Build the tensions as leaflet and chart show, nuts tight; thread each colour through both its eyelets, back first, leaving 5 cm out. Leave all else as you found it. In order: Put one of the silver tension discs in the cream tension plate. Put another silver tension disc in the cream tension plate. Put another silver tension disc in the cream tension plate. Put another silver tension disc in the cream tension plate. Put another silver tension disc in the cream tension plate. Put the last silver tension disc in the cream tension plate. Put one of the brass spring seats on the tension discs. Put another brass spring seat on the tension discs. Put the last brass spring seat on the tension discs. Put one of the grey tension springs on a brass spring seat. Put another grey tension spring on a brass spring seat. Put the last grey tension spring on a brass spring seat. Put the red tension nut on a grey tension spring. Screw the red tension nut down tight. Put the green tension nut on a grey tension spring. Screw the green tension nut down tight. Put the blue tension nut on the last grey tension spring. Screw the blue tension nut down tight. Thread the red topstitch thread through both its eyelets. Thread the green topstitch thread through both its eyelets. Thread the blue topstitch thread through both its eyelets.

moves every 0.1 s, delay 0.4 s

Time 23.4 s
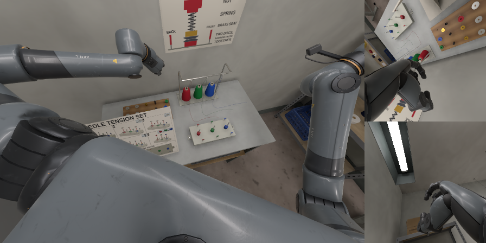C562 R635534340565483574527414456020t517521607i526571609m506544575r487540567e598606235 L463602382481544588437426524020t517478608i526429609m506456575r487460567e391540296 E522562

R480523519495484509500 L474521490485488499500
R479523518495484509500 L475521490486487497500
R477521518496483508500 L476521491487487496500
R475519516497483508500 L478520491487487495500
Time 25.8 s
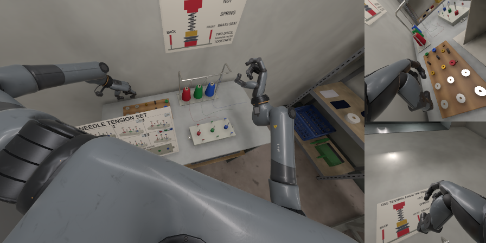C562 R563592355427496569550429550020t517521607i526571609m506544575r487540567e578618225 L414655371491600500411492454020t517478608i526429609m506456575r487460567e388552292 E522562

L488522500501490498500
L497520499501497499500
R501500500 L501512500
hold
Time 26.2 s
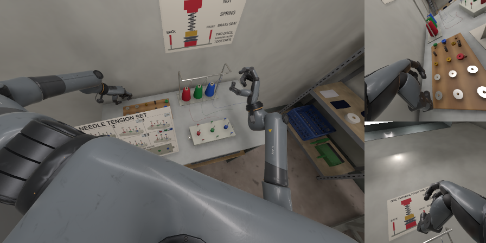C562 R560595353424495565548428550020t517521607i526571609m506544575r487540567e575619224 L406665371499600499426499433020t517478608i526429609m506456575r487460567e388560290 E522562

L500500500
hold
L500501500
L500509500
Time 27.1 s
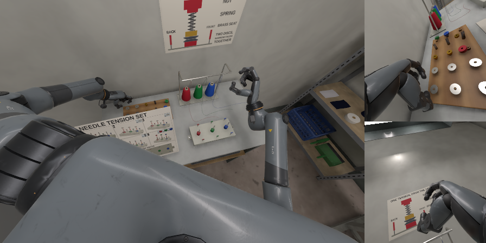C562 R561595353424495565548428551020t517521607i526571609m506544575r487540567e575619224 L405675371500600500428500430020t517478608i526429609m506456575r487460567e390568290 E522562

L500505500
hold
R500500500
Lt500497500i500502500
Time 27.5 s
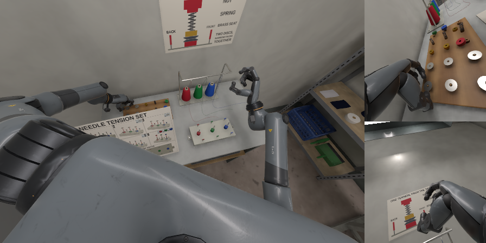C562 R561595353424495565548428551020t517521607i526571609m506544575r487540567e575619224 L405681371499600500428500430020t517478608i526429609m506456575r487460567e392573291 E522562

Lt500495500i500505500
hold
Li500505500
Li500505500
Lt500499500
Lt500498500i500505500
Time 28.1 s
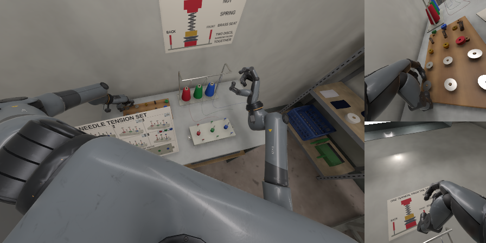C562 R560595353424495565548428551020t517521607i526571609m506544575r487540567e575619224 L405682371499600500428500430015t517475608i526432609m506456575r487460567e392574292 E522562

Lt500497500i500505500
Lt500501500i500500501
Lt500498499i500502499m500500499r500500499
Lt501497498i500503498m500500497r500500497
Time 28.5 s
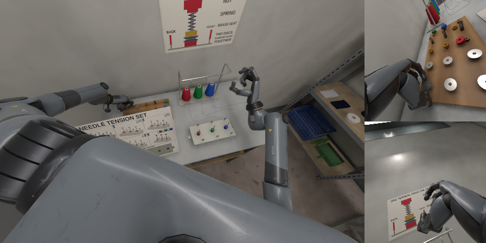C562 R560595353424495565548428551020t517521607i526571609m506544575r487540567e575619224 L405681371499600500428500430010t517473608i525437609m506456575r487460567e393574292 E522562

hold
Lt501495498i500504498m500500497r500500497
Lm500500497r500500497
Lm500500497r500500497
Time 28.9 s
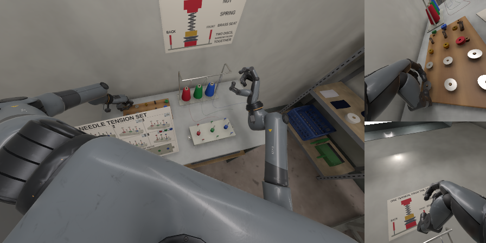C562 R560595353424495565548428551020t517521607i526571609m506544575r487540567e575619224 L405681371499600500428500430009t517473608i525438609m506456575r487460566e392574292 E522562

Lt501496499m500500497r500500497
hold
Li500505498m500500497r500499498
L500500501
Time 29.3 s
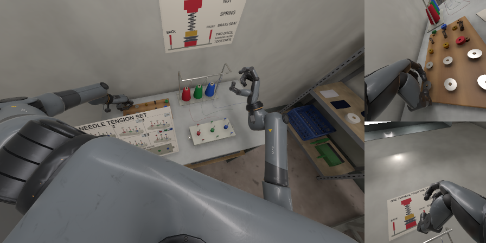C562 R560595353424495565548428551020t517521607i526571609m506544575r487540567e575619224 L405681371499600500428500430009t517472608i525438609m506456571r487460562e392574292 E522562

hold
hold
hold
L500493500
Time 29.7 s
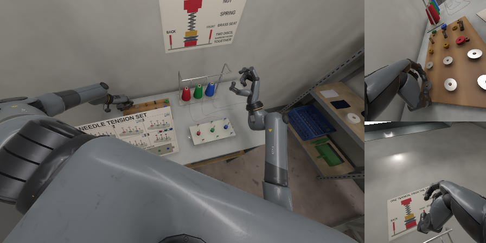C562 R560595353424495565548428551020t517521607i526571609m506544575r487540567e575619224 L405681371499600500428500430009t517472608i525438609m506456567r487459559e393574292 E522562

L500485500499500500500
L502477499496499499500
L505471499493499498500
L515463497489498496500
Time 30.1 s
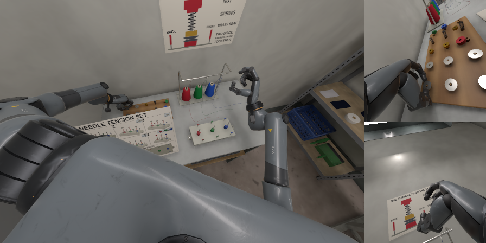C562 R560595353424495565548428551020t517521607i526571609m506544575r487540567e575619224 L405681371499600500428500430009t517472608i525438609m506456567r487459559e392573292 E522562

L525459493485497494500
L532459489484496494500
L537462488485496495500
L539465487486495495500
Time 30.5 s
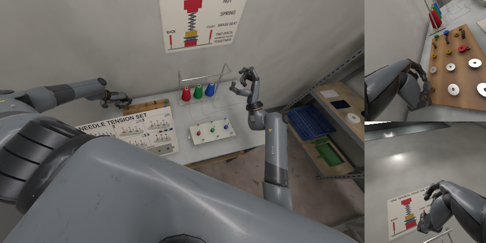C562 R560595353424495565548428550020t517521607i526571609m506544575r487540567e575619224 L407670371502600493429496429009t517472608i525438609m506456566r487459559e390562292 E522562

L541467487487494495500
L542469486487494495500e502479502
L542470486487494495500e503481503
L543470486487494495500
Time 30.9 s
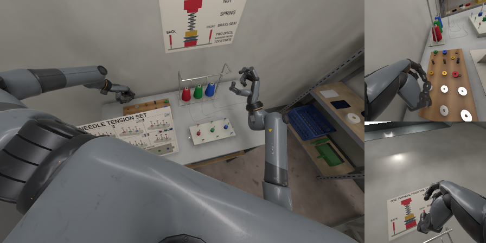C562 R560595353424495565548428550020t517521607i526571609m506544575r487540567e575619224 L421653365510595471433485427009t517472608i525438609m506456566r487459559e389549294 E522562

L543471487487493495500
L543472487487492495500
L543473487487491495500
L544473487487491495500
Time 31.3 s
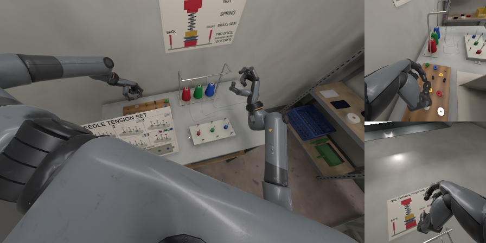C562 R560595353424495565548428550020t517521607i526571609m506544575r487540567e575619224 L440639359520587455439476425009t517472608i525438609m506456566r487459559e390541294 E522562

L544474488486491494500
L546474488485490494500
L546475489486490494500
L546477490486490494500
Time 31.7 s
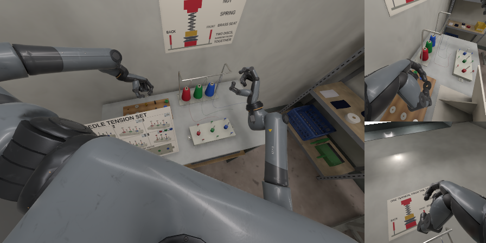C562 R560595353424495565548428550020t517521607i526571609m506544575r487540567e575619224 L459627353532576443446465423009t517472608i525438609m506456566r487459559e390538295 E522562

L546479491485490493500
L548481492485490492500
L549483493486490492500
L549485494486490492500e511516516
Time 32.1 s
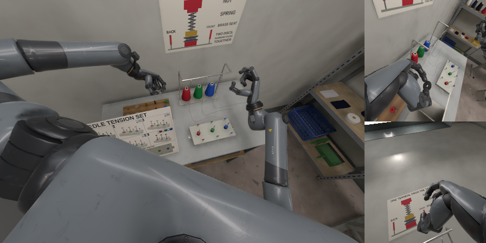C562 R560595353424495565548428551020t517521607i526571609m506544575r487540567e575619224 L479615348547559434454453425009t517472608i525438609m506456566r487459559e392541298 E522562

L551487494486491491500e514519518
L553490495486491491500e517524519
L552493496487492491500e521525520
L552494496487493490500e524525520
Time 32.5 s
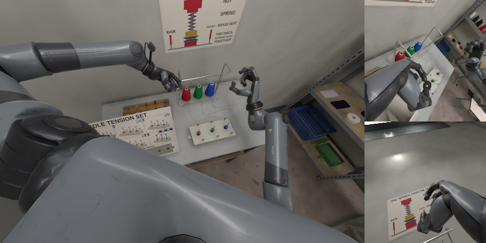C562 R560595353424495565548428551020t517521607i526571609m506544575r487540567e575619224 L501606344562538432459442430009t517472608i525438609m506456566r487459559e396548304 E522562

L548496497489494491500
L537498498492495493500
L524499499495496495500
L511499500
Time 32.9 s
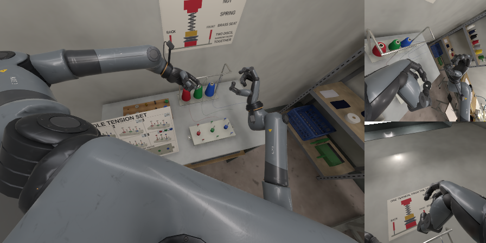C562 R560595353424495565548428550020t517521607i526571609m506544575r487540567e575619224 L524602342574515434458433438009t517472608i525438609m506456566r487459559e404559313 E522562

hold
hold
hold
R492502492
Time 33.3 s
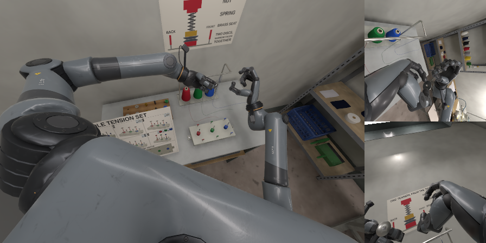C562 R560596353424495565548428551020t517521607i526571609m506544575r487540567e575619224 L539600342578500438455430444009t517472608i525438609m506456566r487459559e410565317 E522562

R484503482
R476504474e491503474
R473505471e489503471
R477505475e487502476
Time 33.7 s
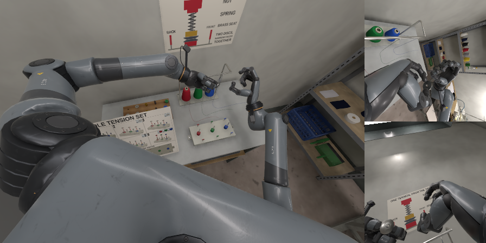C562 R560596353424495565548428550020t517521607i526571609m506544575r487540567e575619223 L539600342579500438456431443009t517472608i525438609m506456566r487459559e411564317 E522562

R484503483
R491502492
hold
hold
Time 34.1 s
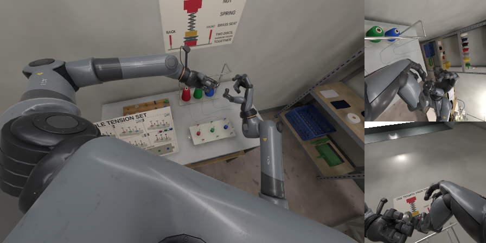C562 R550598342425496566548428551020t517521607i526571609m506544575r487540567e570620211 L539600342579500438456431443009t517472608i525438609m506456566r487459559e411564317 E522562

hold
R494499504
R488500509
R488500510
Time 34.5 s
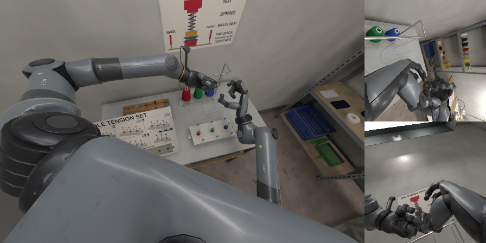C562 R547598339424496565548428551020t517521607i526571609m506544575r487540567e568620209 L539600342579500438456431443009t517472608i525438609m506456566r487459559e411564317 E522562

R490500509
R492499507
R493499506
hold
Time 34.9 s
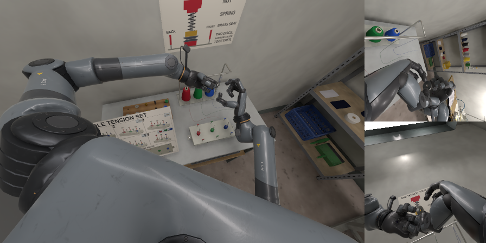C562 R543598341424495565548428551020t517521607i526571609m506544575r487540567e566621212 L539600342579501438456431443009t517472608i525438609m506456566r487459559e410564317 E522562

hold
R500500500t500503500i500497500
Rt500505500i500495500
hold
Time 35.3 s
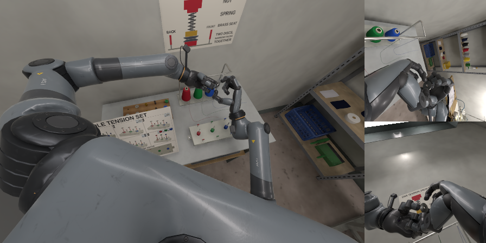C562 R540598344424495565548428551020t517521607i526571609m506544575r487540567e565621215 L539600342579500438456431443009t517472608i525438609m506456566r487459559e410564317 E522562

Ri500495500
Rt500502500i500495500
Rt500497500i500495500
Ri500495500
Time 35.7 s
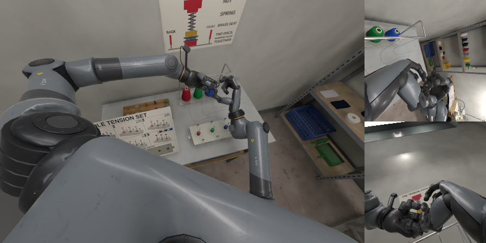C562 R540598344424496565548428551014t517525608i526567609m506544575r487540567e565621215 L539600342579500438456431443009t517472608i525438609m506456566r487459559e411564317 E522562

Rt500500499i500499499
Rt500504499i500498498m500500498r500500498
Rt501506499i500497498m500500497r500500497
Rt500502500i500499500
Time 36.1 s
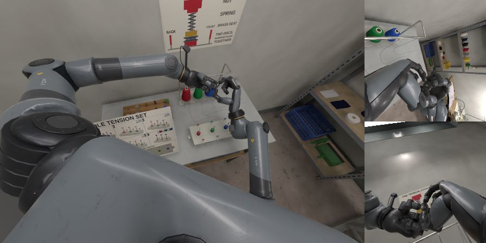C562 R540598345424496565548428551013t517524608i525562609m506544575r487540567e565621215 L539600342579500438456431443009t517472608i525438609m506456566r487459559e410564317 E522562

Rt500502500i500498500m500500497r500500497
Rm500500497r500500497
Ri500497499m500500497
Rm500500497r500500497
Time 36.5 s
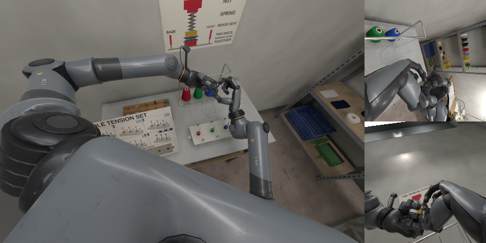C562 R540598344424496565548428551010t517527607i525562608m506544573r487540564e565621214 L539600342579500438456431443009t517472608i525438609m506456566r487459559e410564317 E522562

Rm500500497 Lt501497499i500503498
Rr500501498 Lt500499500i500501500
Rt501501499 Lt500501500i500499500
Rr500501500 Lt500502500
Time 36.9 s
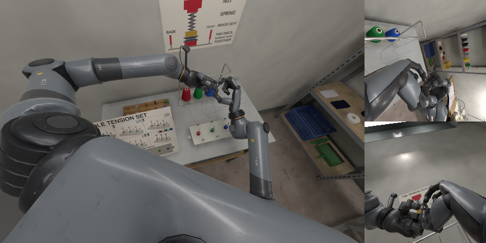C562 R540598344424496565548428551009t517528607i525562609m506544569r487541561e565621214 L539600342579500438456431443009t517472608i525438609m506456566r487459559e410564317 E522562

Rt501503499i500495499 Lt500503500i500498500
Rm500500501 Lt500503501i500497500
Lt500506501i501492500m500500501r500500501
Lt500506500i501492500m500500505r500501504
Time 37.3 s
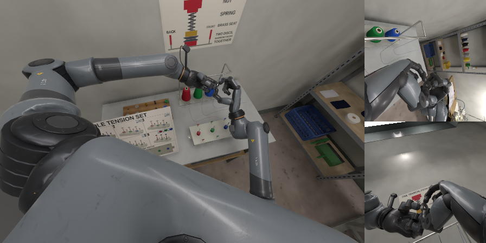C562 R540598344424496565548428551009t517528607i525561608m506544567r487541559e565621214 L539600342579500438456431443010t517473608i525438609m506456566r487459559e410564317 E522562

Lt500503499m500500506r500501505
Lt500500499i500498500m500500506r500501505
R501500499 L498500501m500500504r500500504
R508501493 L491500506
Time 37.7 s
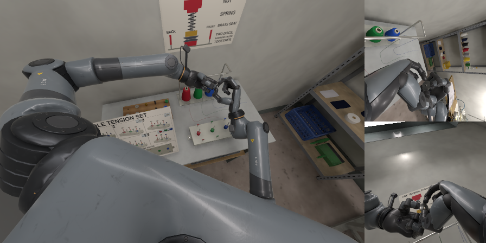C562 R540598345424496565548428551008t517528608i525561609m506544568r487542560e565621215 L539600342579500438456431443019t517479608i526431609m506456568r487459560e411564317 E522562

R515501487499499498500 L482500513501501501500r500500502
R516504484498496492500 L471498517505503504500
R514508485498493487500e541490490 L462498517509504507500
R509513488497492485500e542487495 L454498514512506509500
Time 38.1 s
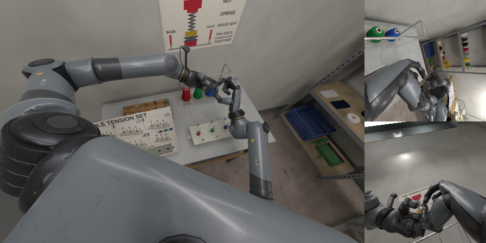C562 R541598343424496565548428551008t517528608i525561609m506544568r487542560e565621213 L537600343579500438456431443020t517479608i526429609m506456574r487460566e410565316 E522562

R503518491497492484500 L450501510512507510500
R496521492497492483500 L448504507513507510500
R492524493497492483500 L447508505513508509500
R491525494497492483500 L449511504513509509500e486478485
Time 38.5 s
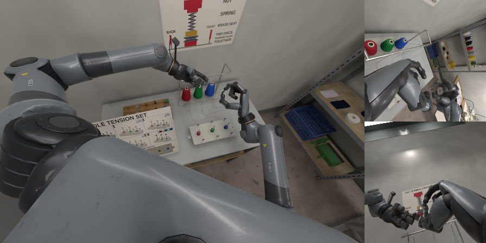C562 R547602337420511558531424557008t517528608i525561609m506544568r487542560e580617209 L521600350574515435459434437020t517479607i526429609m506456574r487460567e403559312 E522562

R490527494496492483500 L451515505513509509500e490478486
R489527494496492484500 L453519506514508509500e491483487
R489526494497493484500 L454522507514508508500
R488524494497493483500 L455524509514509508500
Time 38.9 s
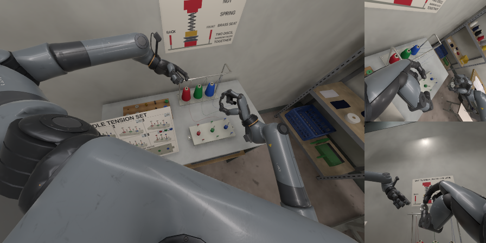C562 R544613334419534548504422562008t517528608i525561609m506544568r487542560e591613210 L498604352563538432460441430020t517479607i526429609m506456574r487460567e396549305 E522562

R487523494496493482500 L456525510514510508500
R487522494496493483500 L457527511515509508500
R489520493496493483500e523479517 L459528512515509507500
R490519493496493483500e522477519 L461528513515509507500
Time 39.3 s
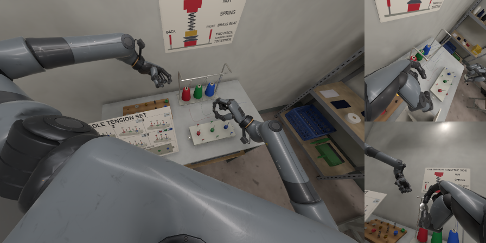C562 R539625331425555537478427565008t517528608i525561609m506544568r487542560e600607214 L477614355549559436458452423020t517479607i526429609m506456574r487460567e392543300 E522562

R490517493496493483500e518480519 L461528514515509507500
R490516493496493483500 L461528515515509507500
R490515493496494482500 L461528515515509506500
R489513494497494483500 L463527514516509506500
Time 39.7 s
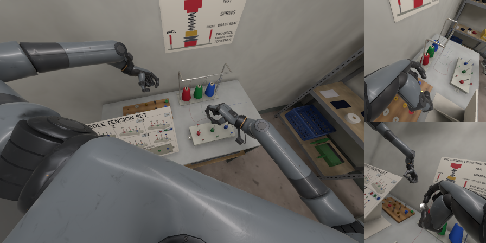C562 R534635328439575525454440565008t517528608i525561609m506544568r487542560e609599221 L459626361533577445451464420020t517479607i526429609m506456574r487460567e391543297 E522562

R490513495496494483500 L463527513516509506500
R491513495496493483500 L464527513516508506500
R492513496496493483500 L466529512516508506500
R492514498496494483500 L470531510516508506500
